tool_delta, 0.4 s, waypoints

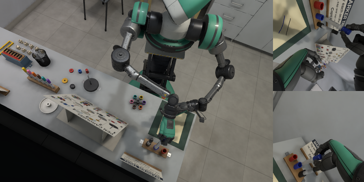R 203 876 159, -19 94 -27, 0 -27 -96, 11, tips 15 32 124, 24 57 125, 5 58 124, -10 43 56, -22 41 51. L 218 878 330, -91 -39 13, 41 -86 30, 32, tips 15 -23 124, 24 -70 125, 6 -70 125, -10 -41 66, -21 -39 60. Base. Camera 1072, 6 90 44, 100 -7 0

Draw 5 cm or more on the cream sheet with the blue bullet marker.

R502498504499503500489t499507498i499496499m500495498r500500500l501500501 L500500500500500500501t500500500i500500500m500500500r500500499l500500500 B500500500
